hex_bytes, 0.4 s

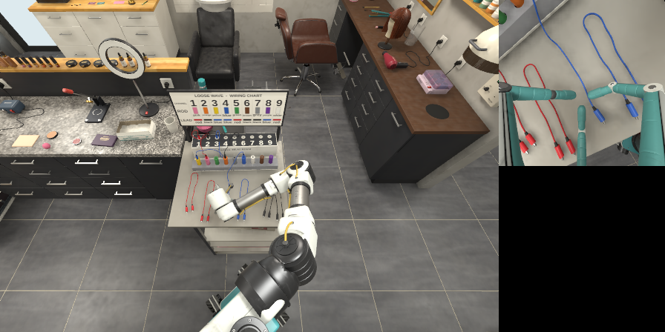R -134 1131 482, 1 93 36, 45 32 -83, 24, tips 0 -18 168, 16 9 168, -16 9 168. Base. Head -42 57. Camera 2045, 0 85 53, 100 0 0

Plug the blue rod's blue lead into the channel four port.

71F9818DC57966772FDC1800800800800800800800800800800800800800800
